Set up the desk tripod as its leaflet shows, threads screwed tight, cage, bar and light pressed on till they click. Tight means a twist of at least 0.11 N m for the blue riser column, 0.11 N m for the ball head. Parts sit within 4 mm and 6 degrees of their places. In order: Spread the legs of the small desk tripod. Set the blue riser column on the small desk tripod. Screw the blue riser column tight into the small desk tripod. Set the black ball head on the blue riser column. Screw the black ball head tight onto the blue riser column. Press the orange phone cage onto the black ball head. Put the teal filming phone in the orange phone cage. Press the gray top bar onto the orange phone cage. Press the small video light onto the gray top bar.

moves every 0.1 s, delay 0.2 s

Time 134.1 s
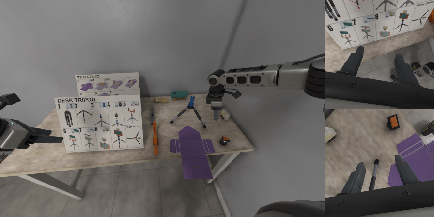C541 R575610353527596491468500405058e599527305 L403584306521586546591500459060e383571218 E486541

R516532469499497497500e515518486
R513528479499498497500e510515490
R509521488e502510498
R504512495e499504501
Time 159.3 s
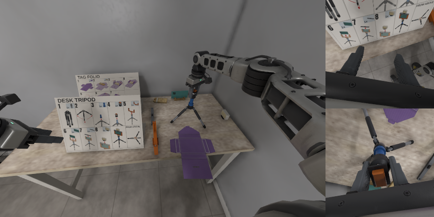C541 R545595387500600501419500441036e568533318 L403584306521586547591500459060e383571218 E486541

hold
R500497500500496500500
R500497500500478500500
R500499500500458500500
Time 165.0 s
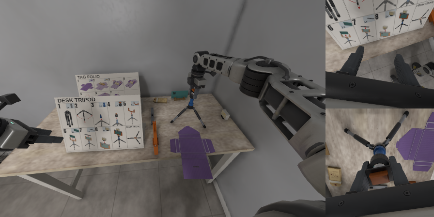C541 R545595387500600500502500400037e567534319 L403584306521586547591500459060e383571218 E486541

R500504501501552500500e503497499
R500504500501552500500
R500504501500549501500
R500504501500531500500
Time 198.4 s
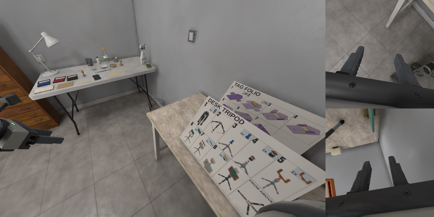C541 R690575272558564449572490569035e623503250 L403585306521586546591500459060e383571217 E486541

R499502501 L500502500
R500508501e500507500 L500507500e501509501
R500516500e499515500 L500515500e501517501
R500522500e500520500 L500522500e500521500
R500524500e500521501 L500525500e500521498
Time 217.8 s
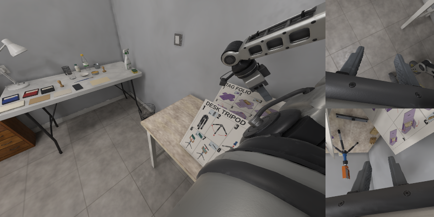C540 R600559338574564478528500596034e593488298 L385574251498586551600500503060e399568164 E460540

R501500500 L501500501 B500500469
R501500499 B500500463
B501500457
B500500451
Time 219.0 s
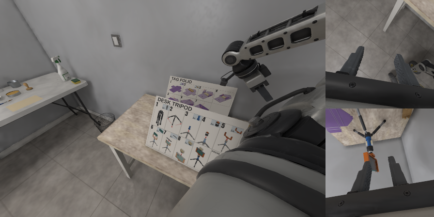C540 R601559338574564478528500596034e594488297 L385574251498586551600500503060e398568165 E460540

B500500419
B499500417
B499500416
B499500416
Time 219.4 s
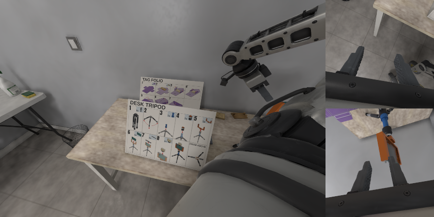C540 R601559338573564477529500596034e591488299 L385574251498586551600500503060e400568162 E460540

B500500416
B500500417
B499500418
B499500419
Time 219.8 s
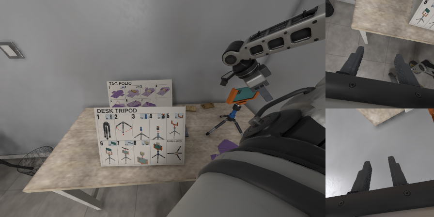C540 R601559338573564478529500596034e594488297 L385574251498586551600500503060e398568165 E460540

B499500421
B500500424
B500500428
B500500431
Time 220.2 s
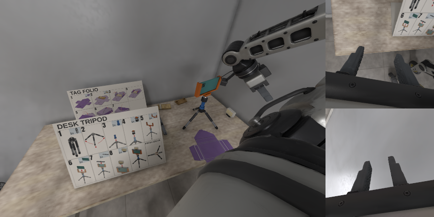C540 R601559338573564478529500596034e592488299 L385574251498586551600500503060e400568162 E460540

B499500434
B499500439
B500500444
B500500449
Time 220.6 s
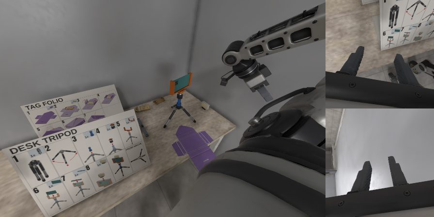C540 R601559338573564478529500596034e592488298 L385574251498586551600500503060e399568163 E460540

R499500501 L499500500 B500500454
B499500459
L500500499 B499500465
L500500499 B500500471
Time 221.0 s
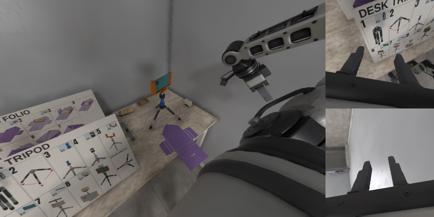C540 R601559338573564478529500596034e594488297 L385574251498586551600500503060e398567165 E460540

R499500500500499500500 B500500478
B500500484
R499499501 L500500499 B500500490
hold
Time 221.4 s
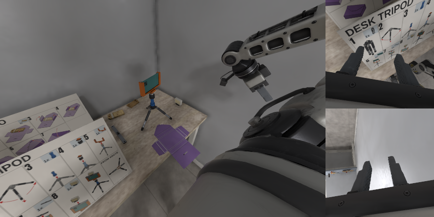C540 R601559338574564478528500596034e594488297 L385574251498586551600500503060e398568165 E460540

hold
hold
hold
hold
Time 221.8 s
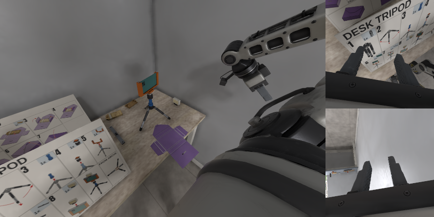C540 R600559338574564478528500596034e594488297 L385574251498586551600500503060e398568165 E460540

Re503504500
Re508510499
Re511513499
R498501501500500501513e510512500
R490507502502500505500e503506502
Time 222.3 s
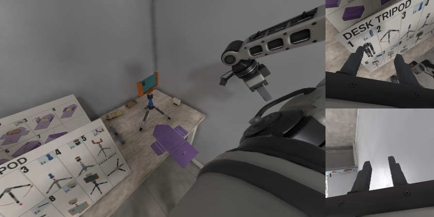C540 R600559338574564478528500596034e596492297 L385574251498586551600500503060e398567165 E460540

R479514503503500508500e496499505
R466521505503501510500e494503513
R456527506503501512500e498515520
R452529507504501513500
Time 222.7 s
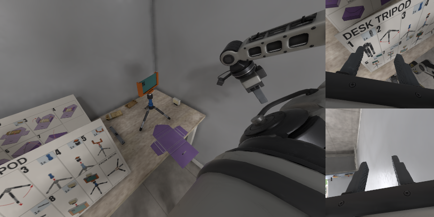C540 R594563339568571480528500596047e596494300 L385574251498586551600500503060e398568165 E460540

R451528507504501513500
R450528506504500513500
R450527506504500513500
R449526505505501513500
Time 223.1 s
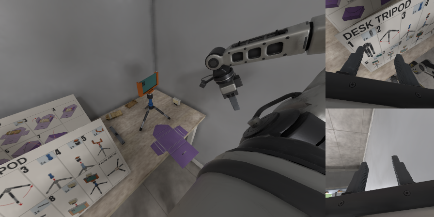C540 R570577342551585484530500596047e596506310 L385574251498586551600500503060e398567165 E460540

R449526505505501513500
R451525505504501514500e494580516
R451524506504501514500e487576512
R448523506505501514500e480551512
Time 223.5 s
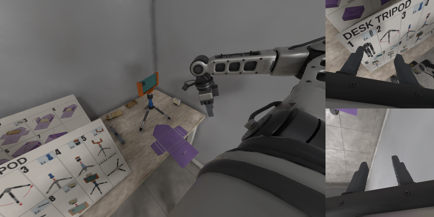C540 R551586344536593489531500595047e595534319 L385574251498586551600500503060e399567165 E460540

R446522505505500514500e479530512
R447522504505500514500e480524510
R447522504505500515500
R447521504505501515500
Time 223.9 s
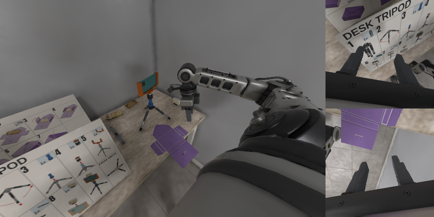C540 R528596346515599495532500595047e585551324 L385574251498586551600500503060e398568165 E460540

R447520504505501514500
R447520504505500514500
R447520504505500514500
R447519504505501514500
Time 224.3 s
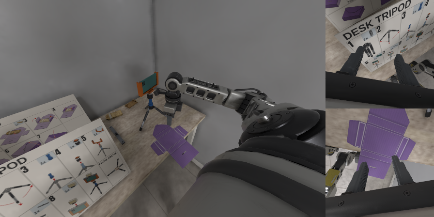C540 R504605348494600502533500595047e574564325 L385574251498586551600500503060e398567165 E460540

R446518503505501514500e472528494
R447518503505501513500e471527492
R448519503505501513500
R448518503505501512500
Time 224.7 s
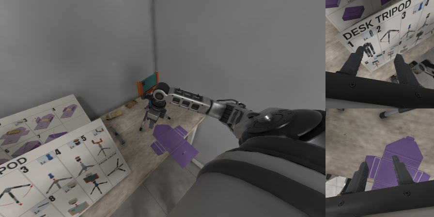C540 R478615349472595510534500594047e561576324 L385574251498586551600500503060e398567165 E460540

R448518503505500512500
R448518503505500511500
R449519504504501511500
R450520504504501510500
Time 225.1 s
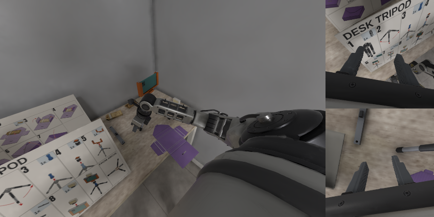C540 R455622350455588517534500594047e547584320 L385574251498586551600500503060e398568165 E460540

R453521505504500510500
R464519505504500508500
R477516505503501506500
R490510503
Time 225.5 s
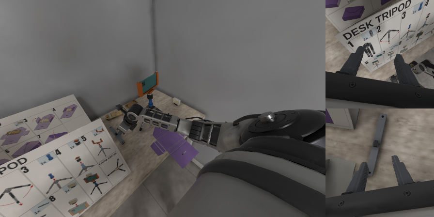C540 R436630352444581520535500594047e533588315 L385574251498586551600500503060e399568165 E460540

hold
R501501501500500501500
hold
R501501500500500500500
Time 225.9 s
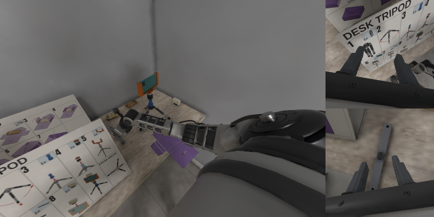C540 R431633353441578522535500594047e531588314 L385574251498586551600500503060e398568165 E460540

R500502500
R496508502
R491514505
R488517505
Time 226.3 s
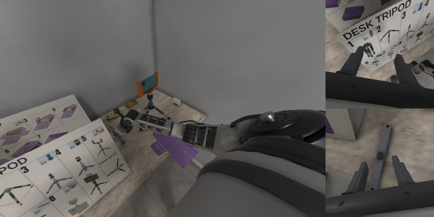C540 R431634353441578522535500594047e530588314 L385574251498586551600500503060e398568165 E460540

R487517505
R489514504
R492510503
R496505502
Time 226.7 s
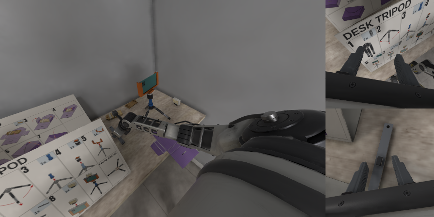C540 R426642355441578522535500594047e523588313 L385574251498586551600500503060e399568165 E460540

hold
hold
R500500500500500500460
R500500500500500499460
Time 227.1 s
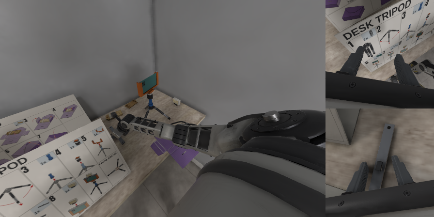C540 R425643355441578522535500594047e521587312 L385574251498586551600500503060e398568165 E460540

R500500500500500500460
R502504499500500499490
R501502500500500500491
R501502500499500500491
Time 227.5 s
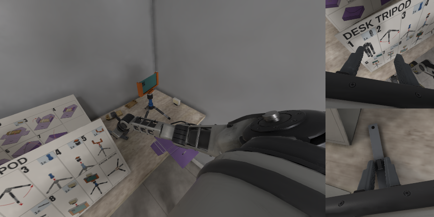C540 R424642356441578523535499594019e521587312 L385574251498586551600500503060e398568165 E460540

hold
R501502500500500499500
hold
hold
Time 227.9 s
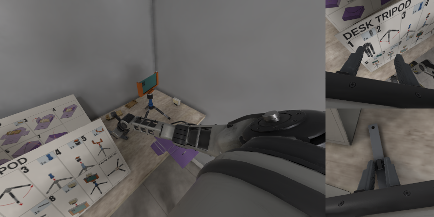C540 R424642356441577522535500594019e521587312 L385574251498586551600500503060e398568165 E460540

hold
R501490500
R502475500499501499500
R505459500500503500500
R511452498500505500500
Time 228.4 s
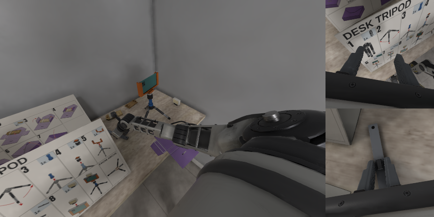C540 R425637355442578522536500593019e522587313 L385574251498586551600500503060e399568164 E460540

R517450497500505500500
R522451496500505500500
R525452495500505500500
R527453495500506500500
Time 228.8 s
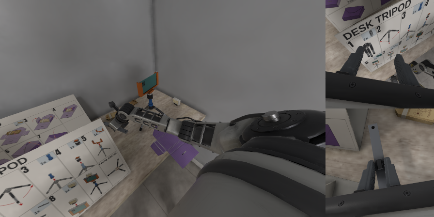C540 R432616354444578527543499591019e531585317 L385574251498586551600500503060e399568165 E460540

R529454495500506500500
R530455495499506500500
R531455495499506500500
R531455495500507500500e514487512
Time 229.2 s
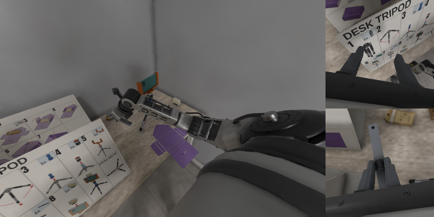C540 R443598352446578531550499587019e539583321 L385574251498586551600500503060e399568165 E460540

R532456496500508500500
R533456497500508500500
R534456497500509500500
R534457497500509500500e510478514
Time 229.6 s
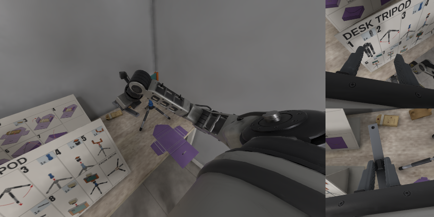C540 R457579351449578537559500581019e544577326 L385574251498586551600500503060e398567165 E460540

R535457498499510500500e517465519
R535457500499512500500e522456521
R536457501500513499500e522452518
R536457502500514499500e521452513
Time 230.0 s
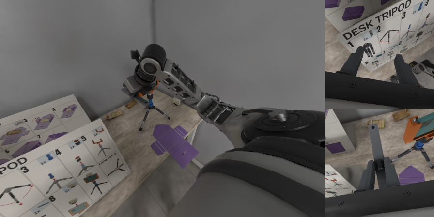C540 R472560349455578544570500571019e551563334 L385574251498586551600500503060e398568165 E460540

R536457504500516500500e521452509
R535459506500517500500e520453505
R531463508499518500500e521453501
R527467510499518500500e521451496 Le500499500
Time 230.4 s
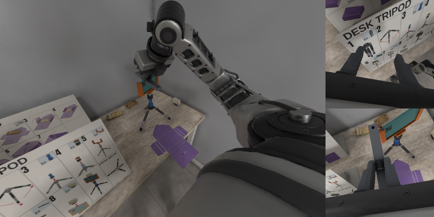C540 R488541351467578554585499553019e560542338 L385574251498586551600500503060e398567165 E460540

R523472512500519500500e518457494
R519476514501519500500e512462493
R514482517501519500500e506466493
R510486518500518500500e501471494
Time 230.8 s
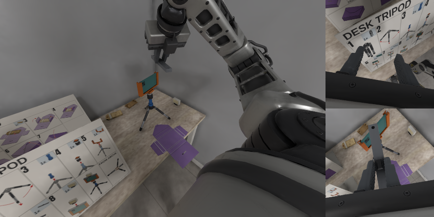C540 R500527356486578561597499524019e567523336 L385574251498586551600500503060e398567165 E460540

R504492520500518500500e493476497
R499497523501518500500e487482500
R492504526501519500500e481484502
R487511529500518500500e476484502
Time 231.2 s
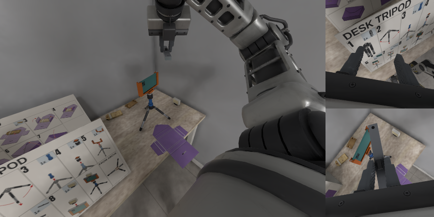C540 R502523366503578562600499496019e565513334 L385574251498586551600500503060e398567165 E460540

R480519531500517500500e471483502
R475525533501516500500e464488503
R472530532501514500500e459499506
R471535529500512500500e457509507
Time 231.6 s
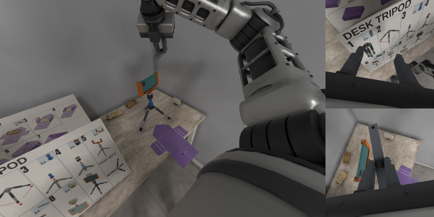C540 R494531379520578559595499469019e552506335 L385574251498586551600500503060e398567165 E460540

R472539525500510500500e460512505
R475540521500509500500
R482535514500507500500
R489528506500505500500
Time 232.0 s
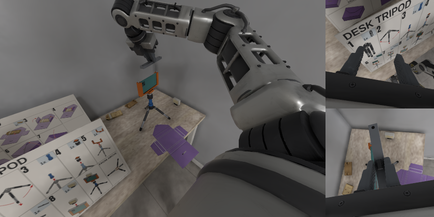C540 R484544389529578555589499454019e534510337 L385574251498586551600500503060e398567164 E460540

R496516502
R498505500500500501500
R499500499500500501500
R500500499
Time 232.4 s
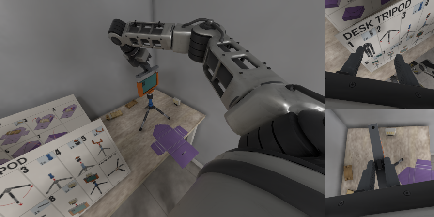C540 R480554392533578553586499449019e530514338 L385574251498586551600500503060e398567164 E460540

R500501500
R499505500500501499500
R498509499
R499511499
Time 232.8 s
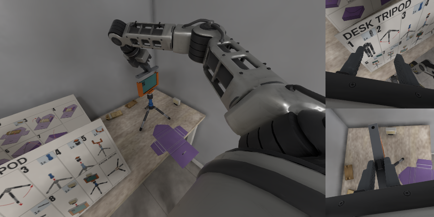C540 R480555392533578553585499448019e529515338 L385574251498586551600500503060e398567165 E460540

R500511499500500499500
R500510500
R499508500
R500505500
